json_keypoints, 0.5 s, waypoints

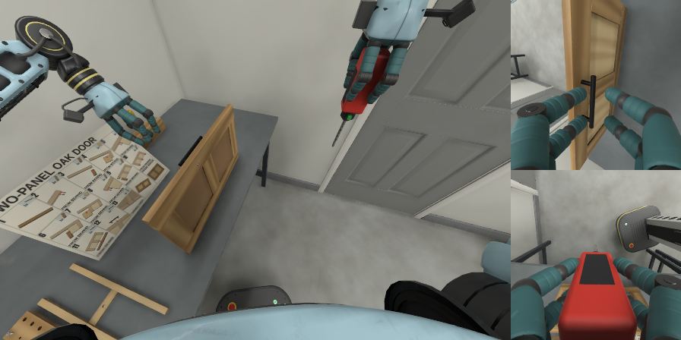R 442 -248 502, -1 0 -100, -95 32 1, 35, tips 18 -25 131, 19 26 130, -19 25 131, -19 -26 130. L 514 240 369, -17 -47 -86, 30 81 -50, 19, tips 19 17 131, 19 -17 131, -19 -18 131, -19 18 131. Base. Camera 131 -9 664, 62 -6 -78, -10 -99 0
{"right": {"points": [443.8, -248.6, 622.3, 468.0, -257.2, 501.9, 416.2, -239.6, 502.7], "thumb": [18.3, -24.9, 130.8], "index": [18.6, 26.0, 130.2], "middle": [-18.6, 24.9, 130.8], "ring": [-18.6, -25.9, 130.5]}, "left": {"points": [535.2, 296.6, 473.0, 519.9, 255.4, 359.7, 508.5, 224.1, 379.1], "thumb": [18.8, 17.2, 131.3], "index": [18.6, -17.5, 130.9], "middle": [-18.6, -17.8, 130.7], "ring": [-18.6, 17.6, 131.2]}, "base": [0.0, 0.0, 0.000]}

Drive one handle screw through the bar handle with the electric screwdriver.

{"right": {"points": [443.4, -247.3, 623.0, 460.5, -253.6, 502.8, 422.8, -240.8, 503.3], "thumb": [18.5, 0.2, 122.2], "index": [19.6, -16.8, 104.4], "middle": [-17.6, -15.2, 110.8], "ring": [-17.6, 17.1, 105.0]}, "left": {"points": [534.6, 297.6, 473.0, 519.4, 256.3, 359.7, 508.0, 225.1, 379.2], "thumb": [18.7, 17.2, 131.3], "index": [18.6, -17.6, 130.9], "middle": [-18.6, -17.9, 130.6], "ring": [-18.6, 17.5, 131.2]}, "base": [-9.5, -22.9, 0.205]}
